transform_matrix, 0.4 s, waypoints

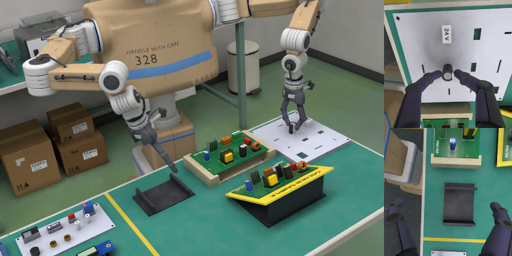R 393 -138 112, -8 33 -94, 98 19 -2, 126, tips 0 -91 135, 0 90 136. L 332 365 46, 0 0 -100, 98 19 0, 24, tips 0 20 146, 0 -20 146. Base. Camera 1539 -429 898, -81 28 -51, 38 92 -8
right matrix: -0.170 0.982 -0.077 0.393 0.927 0.186 0.326 -0.138 0.335 -0.016 -0.942 0.112; gripper: 0.126; thumb: 0.000 -0.091 0.135; index: 0.000 0.090 0.136
left matrix: -0.188 0.982 -0.001 0.332 0.982 0.188 -0.003 0.365 -0.003 -0.001 -1.000 0.046; gripper: 0.024; thumb: 0.000 0.020 0.146; index: 0.000 -0.020 0.146
base: 0.000 0.000 0.000

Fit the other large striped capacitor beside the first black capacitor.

right matrix: -0.170 0.982 -0.077 0.393 0.927 0.186 0.326 -0.138 0.334 -0.016 -0.942 0.113; index: 0.000 0.091 0.135
left matrix: -0.188 0.982 0.000 0.333 0.982 0.188 -0.004 0.364 -0.004 -0.001 -1.000 0.072; gripper: 0.005; thumb: 0.000 0.008 0.141; index: 0.000 -0.003 0.140
